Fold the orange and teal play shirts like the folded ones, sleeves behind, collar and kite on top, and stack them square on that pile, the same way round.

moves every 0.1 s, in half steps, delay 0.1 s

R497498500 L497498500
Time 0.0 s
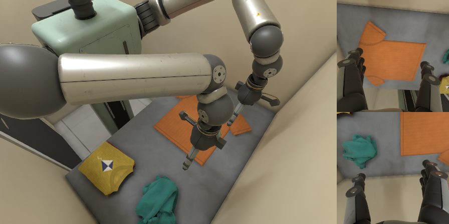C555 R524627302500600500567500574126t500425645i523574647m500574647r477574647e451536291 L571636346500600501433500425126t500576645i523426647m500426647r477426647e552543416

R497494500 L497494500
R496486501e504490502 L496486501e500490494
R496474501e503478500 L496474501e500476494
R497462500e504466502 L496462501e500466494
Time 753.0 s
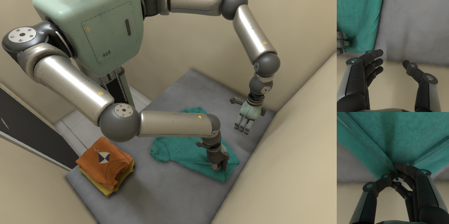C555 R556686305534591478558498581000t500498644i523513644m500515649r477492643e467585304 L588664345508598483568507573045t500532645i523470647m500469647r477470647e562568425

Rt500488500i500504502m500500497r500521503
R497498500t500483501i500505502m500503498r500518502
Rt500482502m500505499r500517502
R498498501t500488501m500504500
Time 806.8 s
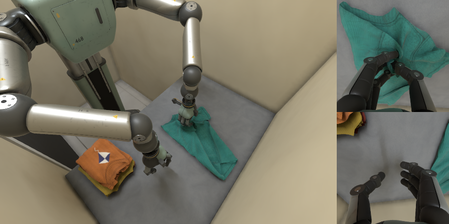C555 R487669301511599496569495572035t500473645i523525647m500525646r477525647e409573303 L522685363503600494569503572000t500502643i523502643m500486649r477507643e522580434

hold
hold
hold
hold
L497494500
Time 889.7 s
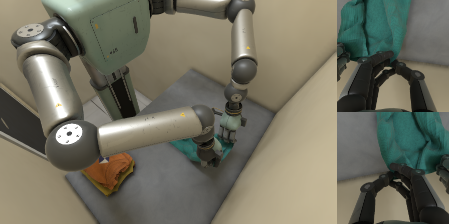C555 R542659302532594489568485571000t500492645i523503644m500510649r477494643e452572284 L563660327512595471569513571000t500505644i523493644m500488649r477504644e567569418

L497498503499498498500 B472501500
B459501500
L489490509 B450501500
B442501500
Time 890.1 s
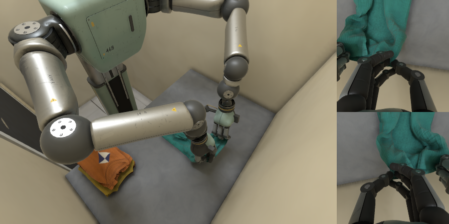C555 R534660309532594490568485572000t500492645i523503644m500510649r477494643e444572291 L556661334512595471568513572000t500505644i523493644m500488649r477504644e559569425

B438501500
B440501500
B444501501
B450501501
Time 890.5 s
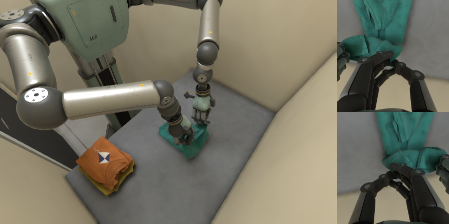C555 R514659327532594489568485572000t500492645i523503644m500510649r477494643e425572309 L536660352513595470568513572000t500505644i523493644m500488649r477504644e540569442

B461501500
B473501500
B486500500
hold
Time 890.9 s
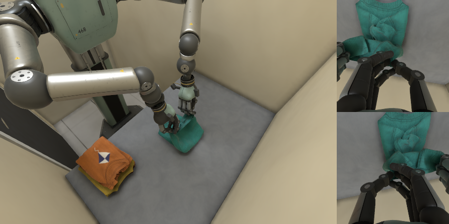C555 R501659340532594489568485572000t500492645i523502644m500510649r477494643e412572321 L523660365513595470568513572000t500505644i523493644m500488649r477504644e527569455

hold
hold
hold
hold
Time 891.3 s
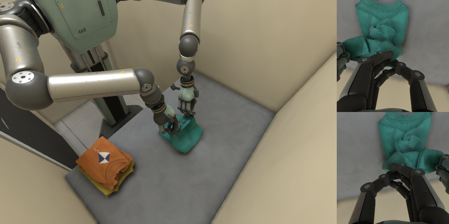C555 R502660339532594490568485571000t500492645i523502644m500510649r477494643e412572321 L523661364512595471568513572000t500505644i523493644m500488649r477504644e526569455

hold
hold
hold
hold
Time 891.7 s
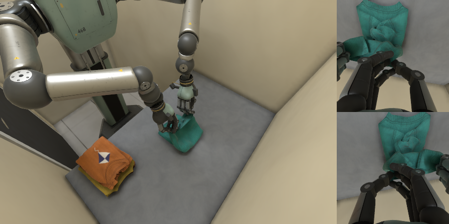C555 R501659340532594489568485572000t500492645i523502644m500510649r477494643e411572321 L523660365513595470568513572000t500505644i523493644m500488649r477504644e526569455

hold
hold
R494504505 L494504505
R492514506499500498500 L492514506499500498500
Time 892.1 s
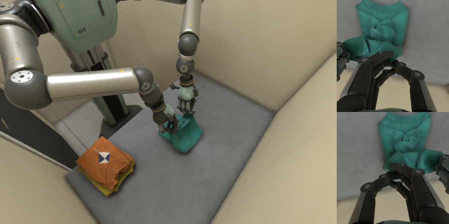C555 R501659340532594489568485572000t500492645i523502644m500510649r477494643e411572321 L523660364512595471568513572000t500505644i523493644m500488649r477504644e526569455

R491522508 L491522508
R489524509496502498500 L491524508497500497500
R489526509 L491526508
R488528510 L489528509500502497500
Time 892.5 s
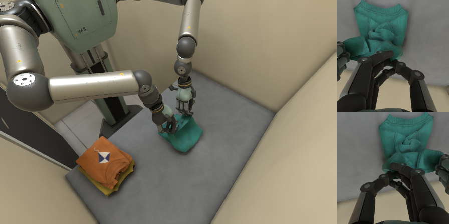C555 R500664341533594488568485571000t500492645i523502644m500510649r477494643e411575321 L521665366514594470568513572000t500505644i523493644m500488649r477504644e526572456

R488528510496500498500 L489528509499502496500
R488530510 L488530510
R489530509 L488530510
R489528509499500498500 L489528509500500497500
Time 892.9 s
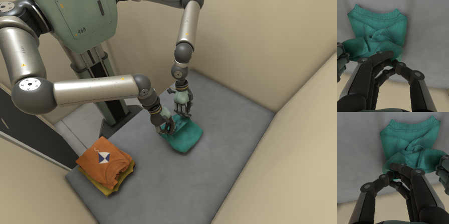C555 R498670343534593485569487572000t500492645i523502644m500510649r477494643e411579322 L519671367515594469569512571000t500505644i523493644m500488649r477504644e526576457

R489526509497502500500 L489526509500500497500
R491524508 L490524506
R491522508497500500500 L491522508499500498500
R492518506 L492520506500500497500
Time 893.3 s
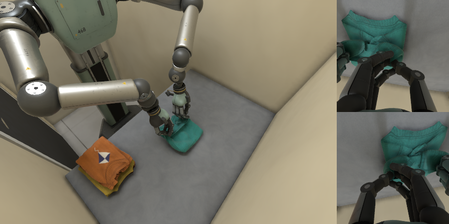C555 R496676345533593484569487571000t500492645i523502644m500510649r477494643e411583323 L517678369517594469569511571000t500505644i523493644m500488649r477504644e526579457

R494510505
hold
L498498501
hold
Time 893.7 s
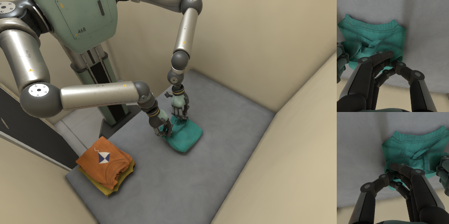C555 R495679345534593483569488571000t500492645i523502644m500510649r477494643e411584323 L517680370518593469569510571000t500505644i523493644m500488649r477504644e525581457

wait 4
R494498505
R491500511501500502500e504496502
R486500515
R486500517501498502500
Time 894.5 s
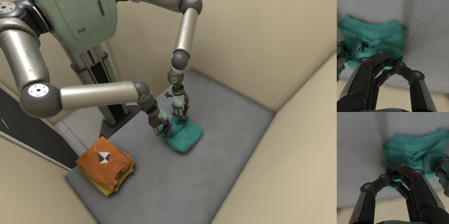C555 R494679346533593483569488571000t500492645i523502644m500510649r477494643e411584323 L517680370518593469569510571000t500505644i523493644m500488649r477504644e525581457

R483502517503500503500
R485502516503500503500
R487500516
R489500512501500502500
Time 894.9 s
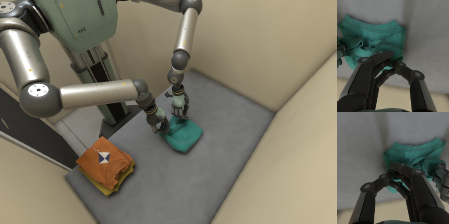C555 R491680350532594485569488572000t500492645i523502644m500510649r477494643e410584323 L517680370518593469569510571000t500505644i523493644m500488649r477504644e525581457

R492500506
R495498504
hold
hold
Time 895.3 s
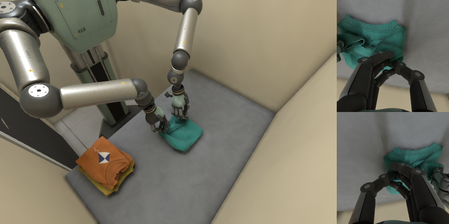C555 R490680351531594486569488571000t500492645i523502644m500510649r477494643e410585323 L517680370518593469569510571000t500505644i523493644m500488649r477504644e525581457

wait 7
R494500505 L494500505
R491502508 L488502510e499496496
R488504510499500498500 L483502514503500500500e500496497
R486502512 L483500514
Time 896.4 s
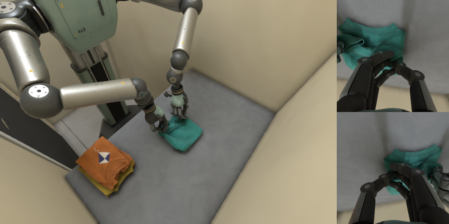C555 R489681352531594485569488572000t500492645i523502644m500510649r477494643e410585323 L515681371518594469569510571000t500505644i523493644m500488649r477504644e525580457

R485502510500500497500 L485502516504498502500
R485504510 L485504516
R488504510499500498500 L485502513501500502500
R491502511 L486502512
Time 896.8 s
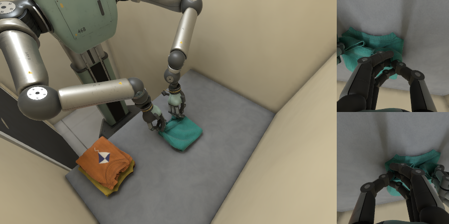C555 R486682354533593485569487572000t500492645i523502644m500510649r477494643e408586322 L512682374517594472569509572000t500505644i523493644m500488649r477504644e525581457

R492500506 L491500508
L495500504503500500500
hold
L498498501500500500500
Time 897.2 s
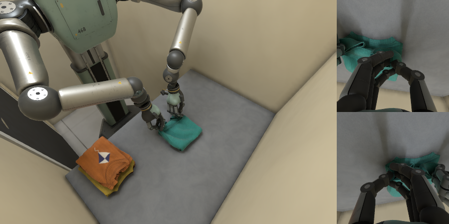C555 R485682355533593485569487572000t500492645i523502644m500510649r477494643e408587322 L511682375517595473569509572000t500505644i523493644m500488649r477504644e526581457

L498498501
hold
hold
R498498501501500502500 L498498501501500502500
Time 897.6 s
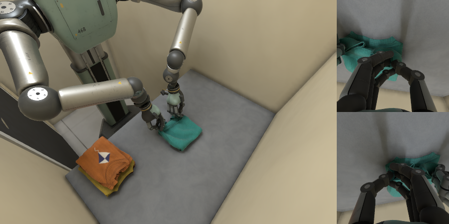C555 R485682355533593485569487572000t500492645i523502644m500510649r477494643e408587322 L511682375516595472569509572000t500505644i523493644m500488649r477504644e526581457

R497498500504500502500t500509495i500503501m500489495r500504501 L500500503504502505500t500493496i500498501m500511495r500496501
R497498500505500503500t500498498i500510502m500499497r500514503 L501500502504502505500t500504499i500493502m500502497r500487502
R497498500504500505500t500489500i500514503m500507498r500522503 L500500503502500506500t500513501i500490503m500495498r500481503
R497498500504498505500t500487500i500513502m500509498 L500498503502500506500t500515501i500491502m500494498r500482502
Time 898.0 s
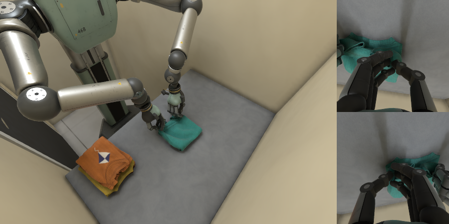C555 R485682355531594488569487571000t500492644i523508645m500510648r477501645e408586322 L511682375513596474569509572001t500506643i523489645m500488648r477497645e525581457

R497498500505498503500t500488501m500509499r500513501 L501500504504500505500t500514501m500493499
R497498500507500505500t500494501m500505500 L500500503504502505500t500507501m500496500
R497500500507500505500m500501500 L497500503505502506500
R495500504505498503500 L494500505505500506500
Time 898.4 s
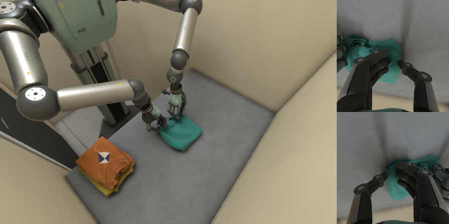C555 R485682355528596492569486571020t500480645i523518647m500518646r477517647e408586322 L511683376509597477569510571020t500520645i523482647m500482646r477483646e525581457

R491500508504498505500 L489502509505500506500
R489500509505500506500 L488502513504502505500t500499500
R489500509505500506500 L486502515504502505500
R488502510504498505500 L486502515505500503500
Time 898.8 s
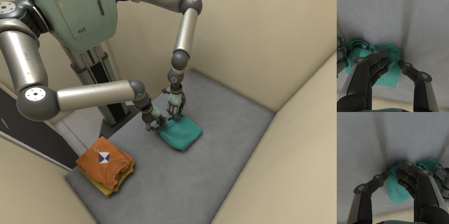C555 R483682356524597496569486571020t500480645i523518647m500518646r477518647e408586322 L509683378505598480569511571021t500520645i523482647m500482647r477482646e525581457

R488502510504498505500 L486500515505500503500
R488500510 L485500513
R489500509e503496500 L486500512501500502500
R488500510 L488500513
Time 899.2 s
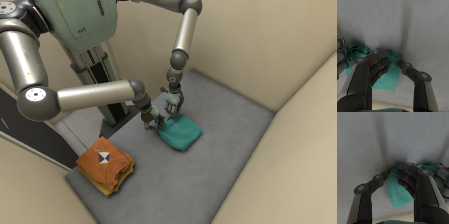C555 R481683358522598498568486572020t500480645i523518647m500518646r477518647e408587322 L506684381503599483569510571020t500520645i523482647m500482647r477482646e525582457

R489498512 L488500513e501496502
R488498510 L486500512
R486500512501500502500 L486500512
R486500512 L485500513501500502500
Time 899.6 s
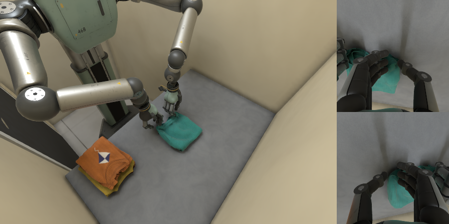C555 R479683360522598498568486572020t500480645i523518647m500518646r477518647e407586321 L504684383503599483569510572020t500520645i523482647m500482647r477482646e526581458

R488500513 L486500515
R486500512 L485498513
R486500512 L486498512
R491498508 L491498508
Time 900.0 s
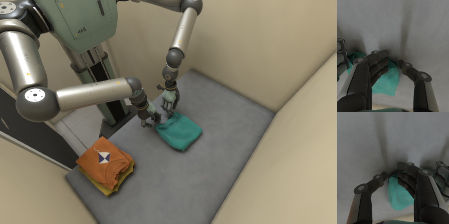C555 R476684363521598499569486572020t500480645i523518647m500518646r477518647e407587321 L501684386502599484569510571020t500520645i523482647m500482647r477482646e526582459

hold
hold
hold
R497484500500500497500 L500484500
R497468500500502494500 L500470500497500500500
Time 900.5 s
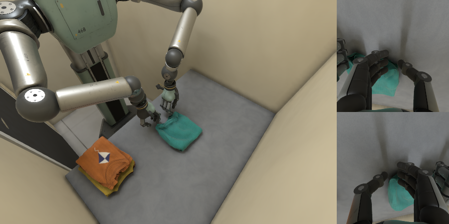C555 R476684363521598499569486571020t500480645i523518647m500518646r477518647e407587321 L501685387502599484569510572020t500520645i523482647m500482647r477482646e526582460

R497462497499502493500 L500464500494500500500
R499464496499500493500 L502466499496500498500
R505466490 L508466494
R511470485 L512470487499500498500
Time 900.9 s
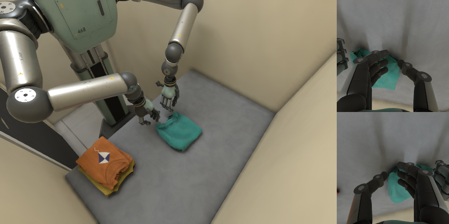C555 R475677363526597498568483571020t500480645i523518647m500518646r477518647e404584319 L501678386502598481569512571020t500520645i523482647m500482647r477482646e527579462

R519474476 L521472482
R525474468500500503500 L530472477
R531474463e513476502 L536476472500500497500
R536478459e514478504 L539478469
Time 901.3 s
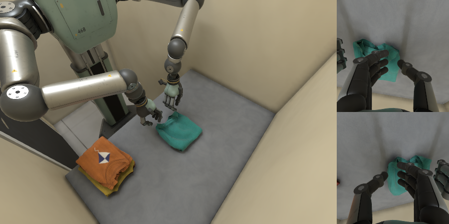C555 R480671357525597498568483571020t500480645i523518647m500518646r477518647e404580318 L506672382503598481569512571020t500520645i523482647m500482647r477482646e527575461

R538482455 L541480468
R533488456500500503500 L542486469500498497500
R530494458 L540492473e492490472
R527496458500500503500 L539492475
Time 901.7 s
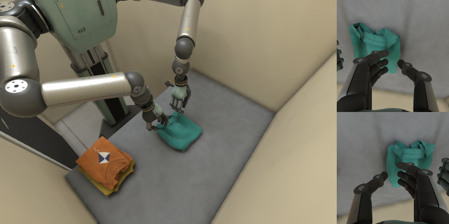C555 R487667348524597499569484571020t500480645i523518647m500518646r477518647e406576319 L515668375505598481569510572020t500520645i523482647m500482647r477482646e526573457

R525498458 L539492477500500500500
R523498459498500501500 L537494479
R522500461500500503500 L538496480502500499500
R520498462500500503500 L537496482
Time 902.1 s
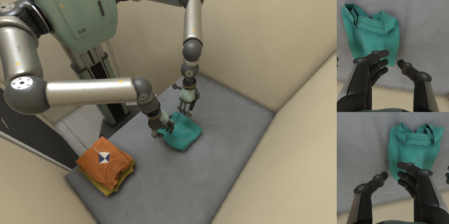C555 R494667338522598498569486571020t500480645i523518647m500518646r477518647e410576321 L524667370505598482569510572020t500520645i523482647m500482647r477482646e525571453

R517498462 L535496483
R514498464498500501500 L534498484500500500500
R514498467e522492513 L530498485
R509498471498500501500 L525498489502500499500
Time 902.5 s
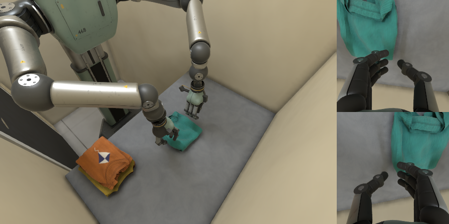C555 R498667330520598499569487571020t500480645i523518647m500518646r477518647e413575323 L532667365505598482569509572020t500520645i523482647m500482647r477482646e523571448

R504496483 L513498494
R500498497 L503498500500500500500
hold
hold
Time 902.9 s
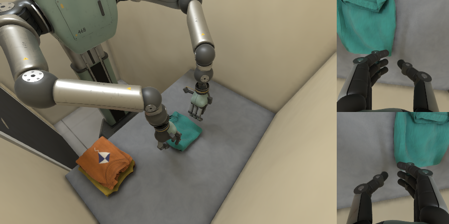C555 R500667326519598498569488571020t500480645i523518647m500518646r477518647e415574324 L536667364505598483569509572020t500520645i523482647m500482647r477482646e522571445

L498498501
hold
R498500504500494500500 L498498501500504500500
R499500508498486501500 L498498504500512497500
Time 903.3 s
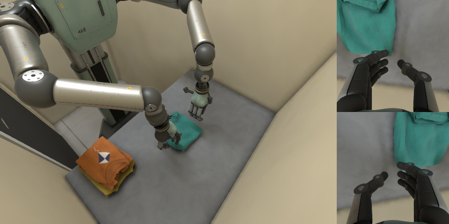C555 R500667326520598498569488572020t500480645i523518647m500518646r477518647e415574324 L536667364505598483569509571020t500520645i523482647m500482647r477482646e522571445

R502500514495482504500 L500496506499520496500
R501500517494478502500 L500496506500524494500
R503502519494476502500 L501496507500524494500
R503502519494474502500 L500496506499524496500
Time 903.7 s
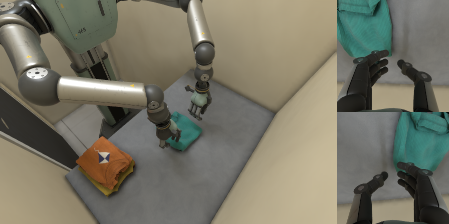C555 R500668329518598498558491581020t500480645i523518647m500518646r477518647e417573325 L536667364505598483580507560020t500520645i523482647m500482647r477482646e522570446

R503502519493472504500 L501496507499528496500
R504502520491470502500 L501496507500530494500
R505502522491468502500 L499496508499530493500e501486502
R503502521493468504500 L500496506499532493500
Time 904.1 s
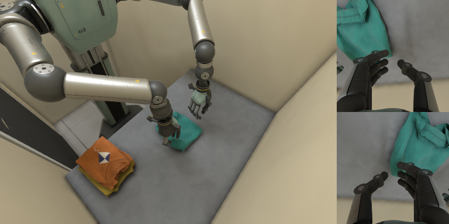C555 R502669333516599496539497592020t500480645i523518647m500518646r477518647e420572327 L537666365505598481591504542020t500520645i523482647m500482647r477482646e523568448

R504502523493468504500 L501496507499532493500
R504504523493466504500 L501498507500532494500
R504502523493466504500 L501496507500534494500
R504502523493466504500 L500494506499534493500
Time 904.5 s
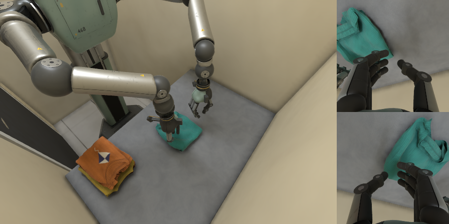C555 R503670337515599494515504599020t500480645i523518647m500518646r477518647e424571331 L538666367505598480598499519020t500520645i523482647m500482647r477482646e524566450

R504502523491466502500 L499496508499534493500
R502502524491466502500 L499496508499534493500
R504502523493466504500 L501496507499534493500
R505504525493466504500 L501496507499534493500
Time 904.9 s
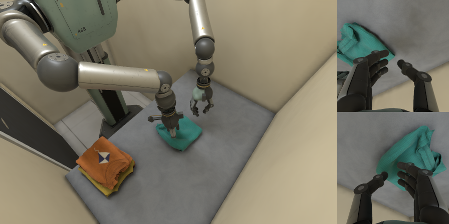C555 R504670342514599492488510599020t500480645i523518647m500518646r477518647e427569334 L538665368504597478600494493020t500520645i523482647m500482647r477482646e525563452

R504504523493466504500 L501496507500534494500
R503504521493466504500 L501496507500532494500
R503502521491468502500e520490520 L500496506499532493500
R503502521491470502500 L500496506499530493500
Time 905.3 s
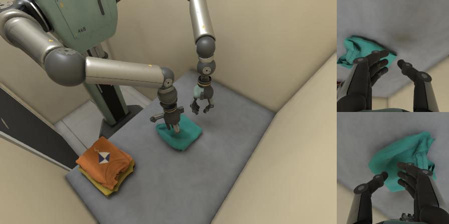C555 R506672347514599490463515592020t500480645i523518647m500518646r477518647e431568337 L539665369503597477594490468020t500520645i523482647m500482647r477482646e525562453

R504502520493470504500 L500496506500530494500e496490493
R503502519493470504500 L500494506500528494500
R501500517494472502500 L498496504500526494500
R501502517494474502500 L498496504499524496500
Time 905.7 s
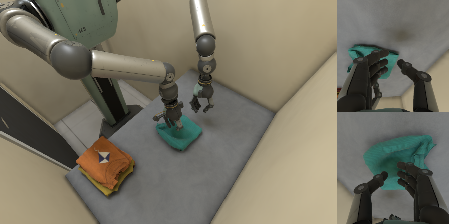C555 R507673351514598487443519580020t500480645i523518647m500518646r477518647e434566341 L539665370502597476584486448020t500520645i523482647m500482647r477482646e525559454

R502502514494478502500 L500496503499524496500
R502502514496480501500 L501498504499522496500
R499500511497484500500 L498498504500514497500
L497498503500506497500
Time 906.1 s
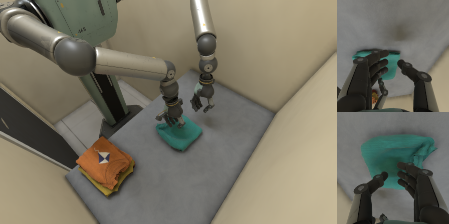C555 R508673354515598486431520569020t500480645i523518647m500518646r477518647e436565344 L540665371500597475574483435020t500520645i523482647m500482647r477482646e525558454

hold
L497498500500500500500
hold
hold
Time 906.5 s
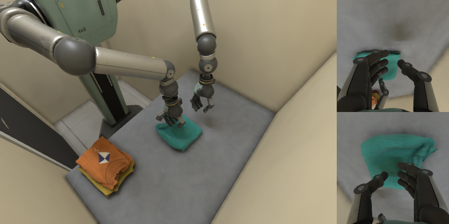C555 R508673354515598486429521568020t500480645i523518647m500518646r477518647e436565344 L540664371501597475573483434020t500520645i523482647m500482647r477482646e525557454

hold
hold
L494498500
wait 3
R497508503
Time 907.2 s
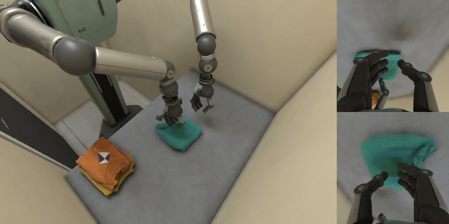C555 R508673355515598486429521568020t500480645i523518647m500518646r477518647e436565344 L539664371501597475573483434020t500520645i523482647m500482647r477482646e525557454

R498518507
R497522508
R497520508
R493520511500500500500
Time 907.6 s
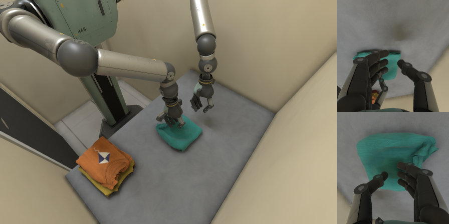C555 R508677355515598486429521568020t500480645i523518647m500518646r477518647e437567345 L539664371501597475573483434020t500520645i523482647m500482647r477482646e525558454

R492520512 L497496500
R488518513
R483514514
R480510517
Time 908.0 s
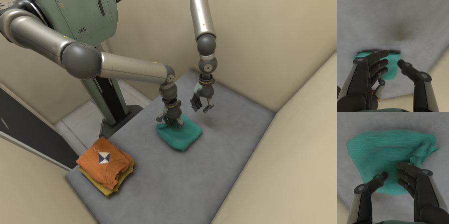C555 R507681358515598486429521568020t500480645i523518647m500518646r477518647e437570346 L539664371501597475573483434020t500520645i523482647m500482647r477482646e525557454

R479504518
R477500519
R476500521
R476498521
